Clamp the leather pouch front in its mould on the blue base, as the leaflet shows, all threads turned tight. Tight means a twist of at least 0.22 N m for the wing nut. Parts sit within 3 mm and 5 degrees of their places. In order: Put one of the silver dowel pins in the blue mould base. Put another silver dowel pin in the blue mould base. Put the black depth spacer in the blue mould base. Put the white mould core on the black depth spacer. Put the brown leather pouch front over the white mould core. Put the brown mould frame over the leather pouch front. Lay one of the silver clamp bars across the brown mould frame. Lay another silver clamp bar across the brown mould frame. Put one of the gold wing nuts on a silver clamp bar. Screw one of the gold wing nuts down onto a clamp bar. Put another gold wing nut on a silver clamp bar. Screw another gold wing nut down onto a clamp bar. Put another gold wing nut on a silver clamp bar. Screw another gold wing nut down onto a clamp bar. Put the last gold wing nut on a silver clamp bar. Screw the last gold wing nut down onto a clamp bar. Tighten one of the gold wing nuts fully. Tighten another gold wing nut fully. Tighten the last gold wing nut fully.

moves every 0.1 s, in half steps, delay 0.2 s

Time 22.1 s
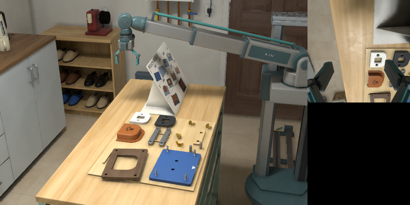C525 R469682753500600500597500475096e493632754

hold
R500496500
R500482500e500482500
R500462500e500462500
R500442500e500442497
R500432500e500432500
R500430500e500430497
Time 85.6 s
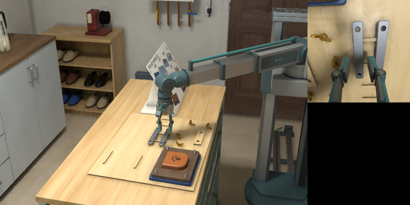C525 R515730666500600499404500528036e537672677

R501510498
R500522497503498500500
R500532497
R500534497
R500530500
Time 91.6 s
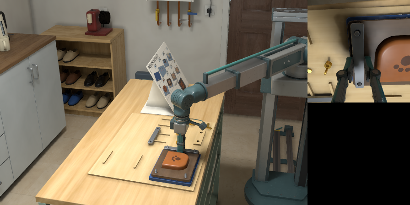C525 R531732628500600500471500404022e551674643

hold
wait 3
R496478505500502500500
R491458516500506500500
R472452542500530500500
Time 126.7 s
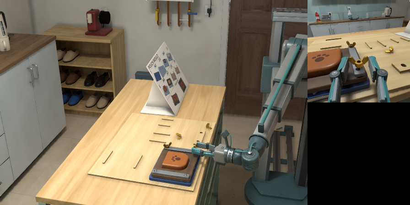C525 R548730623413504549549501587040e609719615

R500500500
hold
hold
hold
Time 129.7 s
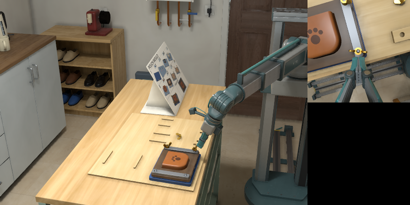C525 R551723621475596515550500587000e582669631

hold
hold
hold
hold
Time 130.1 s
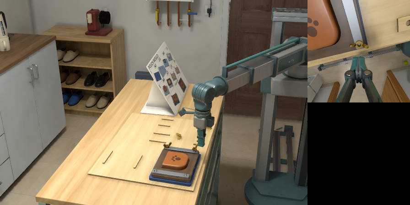C525 R551722620500600500549500587000e570665637

hold
R498516499
R496528495
R496532495
R488526493
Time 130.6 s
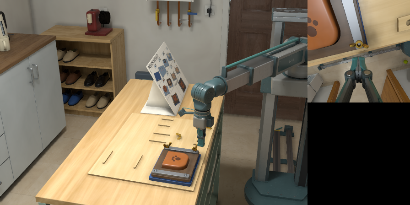C525 R551722620500600500549500587000e569665637

R453516490
R413508491
R405504518
R428502551
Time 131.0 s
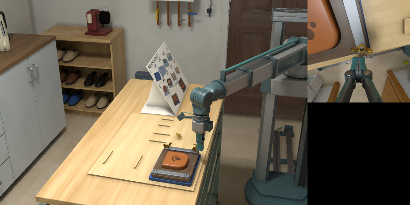C525 R549726619500600500549500587000e567669636

R477500580
R522498585499502502500
R563498563
R584500534
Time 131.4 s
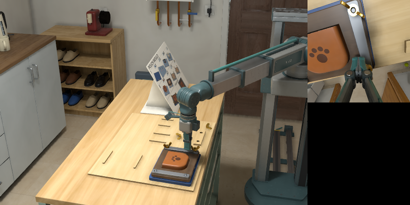C525 R537727624500600500549500587000e556670640

R588500488
R575502451
R542502422
R501502410
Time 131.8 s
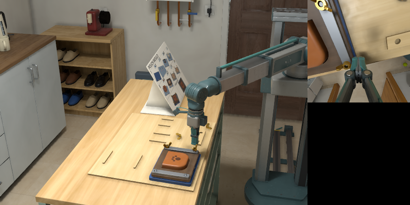C525 R547727632499600500550501587000e567669648

R460502419
R431500442
R415500485
R414500526
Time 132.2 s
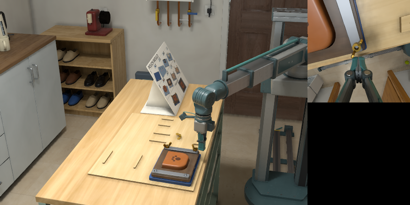C525 R551727619500600500550500587000e569670636

R435500562
R468500585
R514500587
R551500576
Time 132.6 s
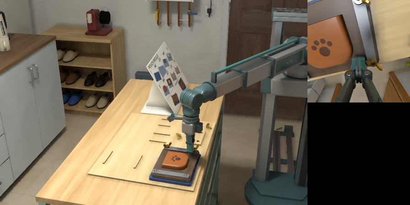C525 R538727620500600500550500587000e557670636

R578500542
R589500503
R578502460
R556502430
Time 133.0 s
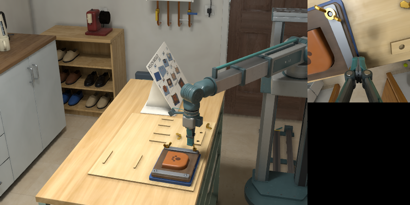C525 R542727632500600499550501587000e562670648

R515502415
R475502412
R438500435
R416500466
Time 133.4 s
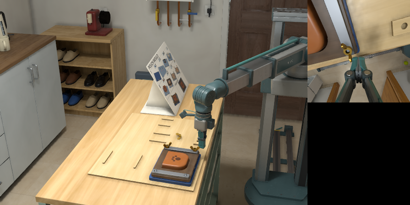C525 R553727624499600500550500587000e571670641

R413500514
R426500550
R458500578
R497500589
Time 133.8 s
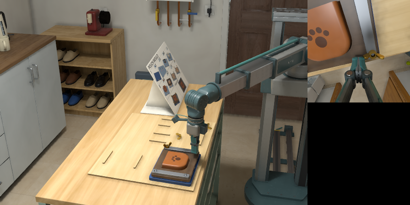C525 R542727617500600500550500587000e561670633

R540500581
R570500556
R585500515
R588502475
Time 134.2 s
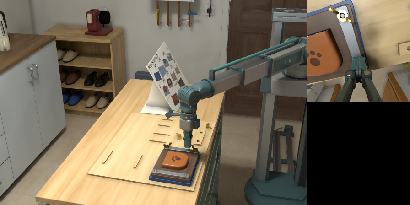C525 R539727629500600499550501587000e558670645

R564502440
R533502418
R486500413
R449500424
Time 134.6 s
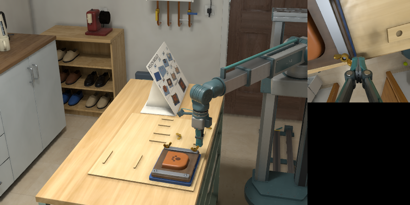C525 R551728629499600500550501587000e571670645

R423500456
R410502494
R420502538
R442500569
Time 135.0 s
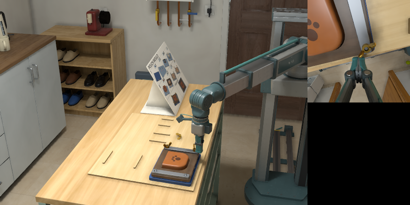C525 R547728617500600500550500587000e566670634

R486500587
R525500588
R562500565
R582500533
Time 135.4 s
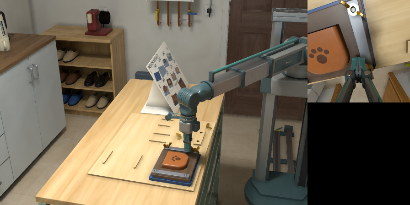C525 R537728624500600500550500587000e556670640

R587500486
R575502451
R542502422
R506502413
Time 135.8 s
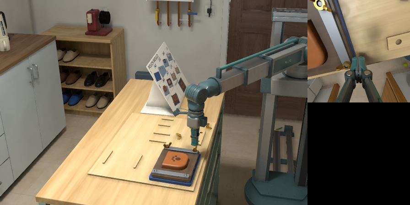C525 R547728632499600499550501587000e567670648

R479502433
R469498465
R474478491
R484460501
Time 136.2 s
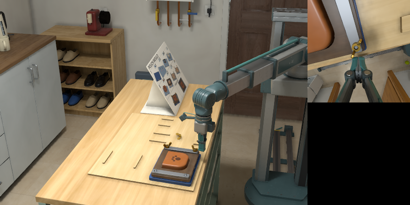C525 R551728620500600500550500587000e570671637

R492460504
hold
hold
R500498500
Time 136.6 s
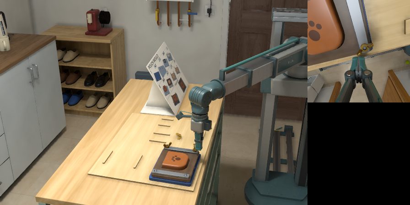C525 R548724618500600500550500587000e567667636

hold
hold
R491494519500494497525
R482490541502490494500
R471490573502478487500
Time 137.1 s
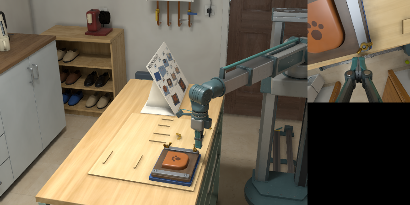C525 R548723619500600500550500587000e567666636

R464492597503468480500
R456496614501456471500
R452498624499448464500
R451500628495444462500
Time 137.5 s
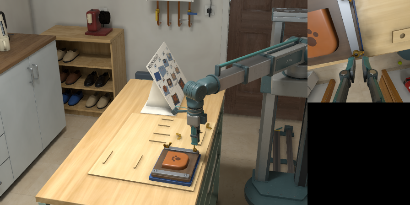C525 R545721627505600501541497591020e561665643

R453500629494442461500
R453502629493444463500
R455506623491450464500
R458522605491460471500
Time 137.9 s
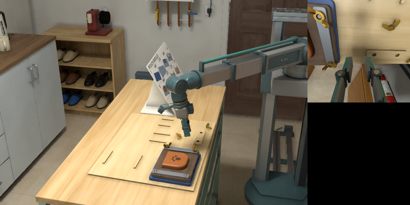C525 R537721647524597503513494599025e545666658

R467538582492470477500
R480548552
R491548526
R497536510500496497500
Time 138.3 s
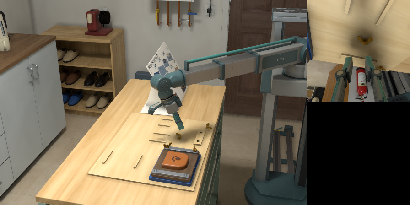C525 R531724665539592506488499599025e531671672

hold
hold
hold
hold
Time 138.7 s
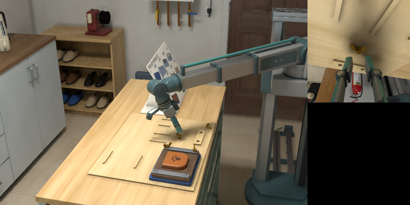C525 R530730668542591507484500599025e529677674

R501510498
R501520496502498501500
R501530496
R500534497
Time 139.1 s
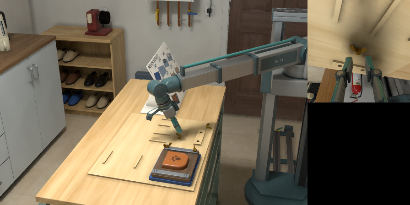C525 R530731668542591507483500599025e529677674

R500530500
R500522500
R500514500
hold
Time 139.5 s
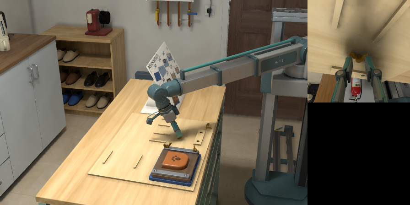C525 R530736668541591508483500598025e529681674

hold
hold
hold
R500500500500500500526
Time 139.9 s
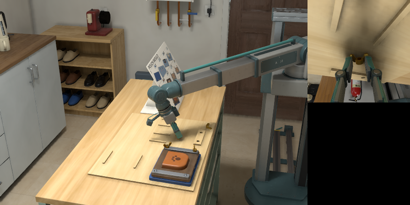C525 R530737668541591508483500598025e529683673

hold
hold
hold
hold
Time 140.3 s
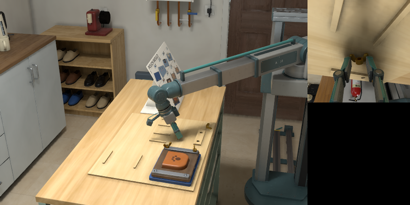C525 R530737668541591508483500598036e529683674

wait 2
R502502501498498499500
R500506503498494499500
R500510503
R499510502500494500500
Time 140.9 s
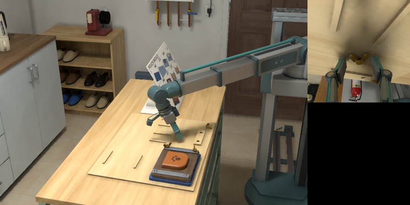C525 R530737668541591508482500598051e529683674

R500508500
R500506500
hold
hold
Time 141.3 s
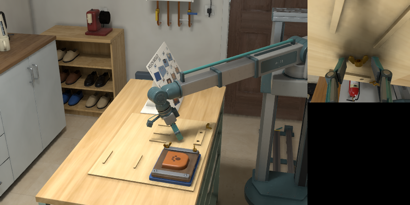C525 R530738668541591509479500598051e529684673

hold
R500500500500500500460
R500500500500500500460
R500500500500500500460
R500500500500500500460
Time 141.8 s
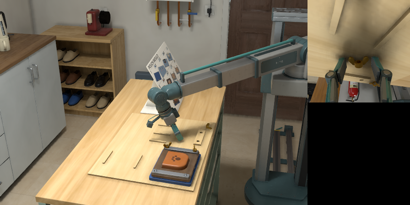C525 R530739668541591509479500598051e529685673

R500500500500500500460
hold
hold
hold
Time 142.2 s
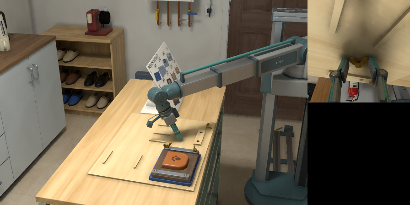C525 R530739668541591509479500598040e529684673

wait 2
R500474500
R501446496
R503416480502502507500
R505404456505502516500
R506420420513506537500
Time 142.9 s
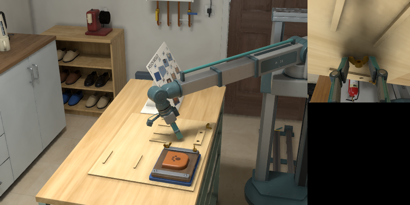C525 R530736668541591509479500598040e529682673

R507448389520508557500
R509474365524512576500
R508488357526512590500
R508494360523514598500
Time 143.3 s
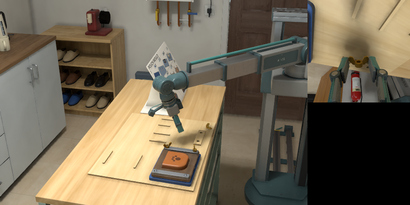C525 R530723658527595513482491598040e537669663

R507496364519512603500
R506496369514512607500
R505496370510510609500
R507494371504506610500
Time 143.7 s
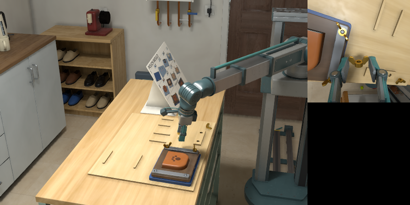C525 R531722636481594527499473596040e561668638

R508494370502502610500
R510492364497498609500
R511492359496496608500
R513494353495492602500
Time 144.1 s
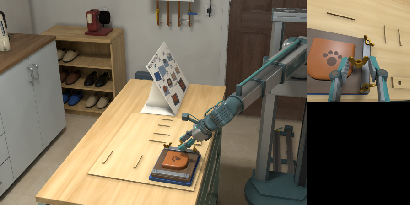C525 R532721617434567533520473594040e585680617

R514500355492490596500
R514518369494488580500
R513536393494488562500
R508552431498492540500
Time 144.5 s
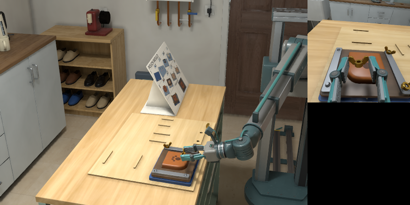C525 R534720595407522530529490595040e599702598

R504554464
R501540488
hold
R500508500
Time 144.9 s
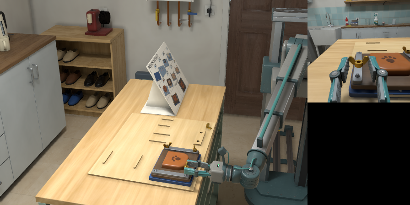C525 R535726581403496525525499597040e602721587

hold
hold
hold
hold
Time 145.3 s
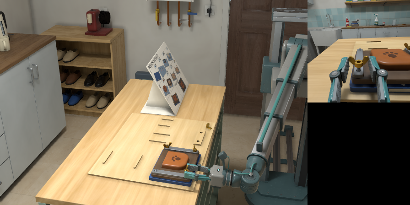C525 R535729580403495525525500597040e602724587

R499504502499500502500
R499508502498500503500
R499512502
R498512499
R500514500
R500512500
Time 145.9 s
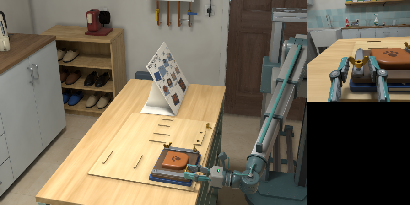C525 R535730581403494525525501597040e602725587

R500510500
R502498501
hold
hold
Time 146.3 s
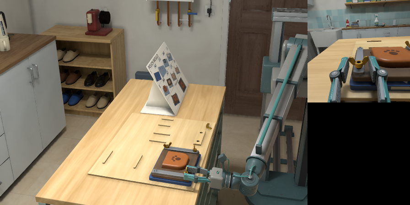C525 R535731580403494525525501597040e601727587

hold
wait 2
R502498501499500502512
hold
hold
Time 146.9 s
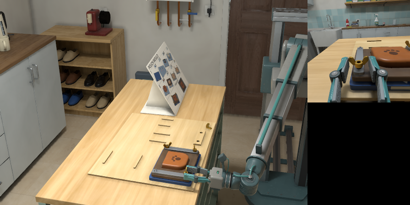C525 R535731580403494525525501597040e601726587

hold
hold
hold
R507488498
